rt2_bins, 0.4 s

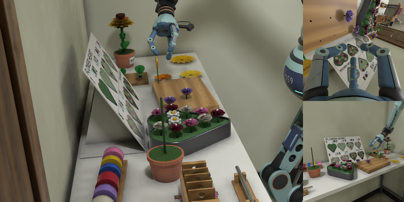R 482 -162 958, 33 70 -63, 54 41 73, 40, tips 0 -28 146, 24 14 147, -24 13 147. Base. Camera 1031 1393 1442, -28 -89 -37, -94 33 -8

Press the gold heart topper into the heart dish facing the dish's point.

0 122 53 130 136 148 144 185 128 128 128 128 128 128 128 128 128 128 128 128
